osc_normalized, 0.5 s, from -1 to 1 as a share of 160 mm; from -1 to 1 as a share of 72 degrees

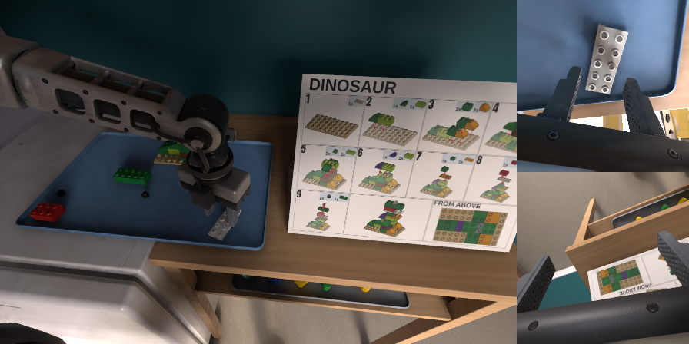R 267 -302 232, 0 0 -100, 0 100 0, 110. L 351 158 47, 0 0 -100, -20 -98 0, 45. Base. Head 15 46. Camera 118 21 434, 67 18 -72, 26 -97 0

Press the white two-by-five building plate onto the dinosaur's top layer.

[0.000, 0.000, 0.000, 0.000, 0.000, 0.000, -1.00, 0.004, -0.001, -0.159, 0.000, 0.000, 0.000, 0.18, 0.000, 0.000, 0.000, 0.000, 0.000]
